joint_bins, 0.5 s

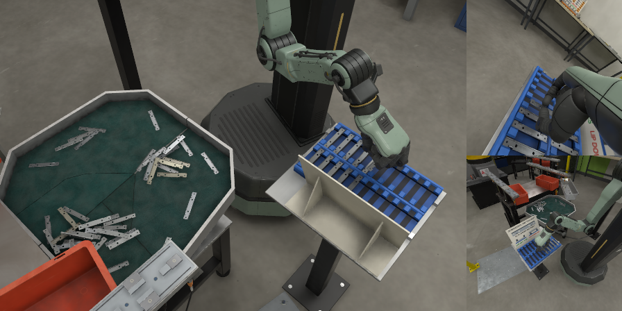R joints -90 11 116 10 -90 -13, 27 530 118, -1 2 -100, -28 96 3, 0, tips 22 42 129, 24 68 131, 8 54 76, -13 51 67. Torso joints 452. Base. Camera 620 923 1010, -26 -52 -81, -89 45 -1

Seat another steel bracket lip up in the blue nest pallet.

123 130 116 127 138 128 0 128 128 128 128 128 128 128 128 128 128 128 128 128 128 128 128
